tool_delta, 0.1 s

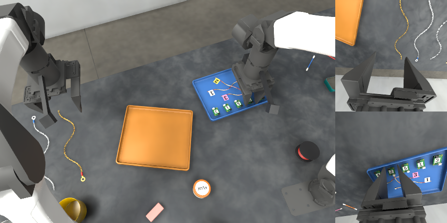R 238 633 345, 1 100 -3, -97 0 -25, 30. L -272 542 272, 2 100 -2, -98 2 -19, 75. Camera 656, -2 90 44, 100 2 0

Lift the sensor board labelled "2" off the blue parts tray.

R500500503500500500500
